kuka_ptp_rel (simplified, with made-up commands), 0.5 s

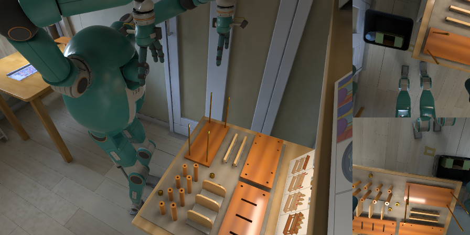R joints -6 147 46 104 -32 90 134, 312 -206 392, 0 0 -100, 0 100 0, 126, tips 0 -75 146, 12 74 147, -12 74 147. L joints 116 38 -71 65 -72 106 -34, 504 57 338, 0 0 -100, 0 -100 0, 126, tips 0 75 145, 12 -74 147, -12 -74 147. Torso joints 483. Base. Camera 591 -806 753, -24 71 -66, 96 28 -5

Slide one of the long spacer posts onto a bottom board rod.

R: PTP_REL {A1 0.21, A2 0.02, A3 0.08, A4 0.21, A5 0.10, A6 0.00, A7 0.24}
L: PTP_REL {A1 -0.05, A2 0.36, A3 0.09, A4 0.63, A5 0.10, A6 -0.05, A7 0.29}
SET_base({forward 61.1, left -39.1, turn_left 12.56})
